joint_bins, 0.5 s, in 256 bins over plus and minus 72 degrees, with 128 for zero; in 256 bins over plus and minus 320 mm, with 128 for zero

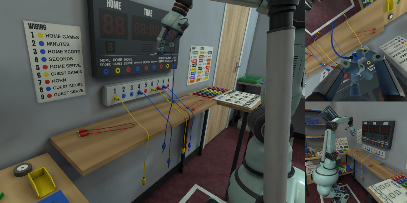R joints -27 -16 86 -4 78 -6, 360 157 1236, 32 18 -93, 79 49 37, 21, tips 0 29 102, 12 1 145, -14 2 146. Torso joints 154. Base. Camera -92 719 1262, 62 -72 -32, -74 -67 5

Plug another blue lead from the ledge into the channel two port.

130 134 164 99 76 187 11 128 128 128 128 128 128 128 128 128 128 128 128 128
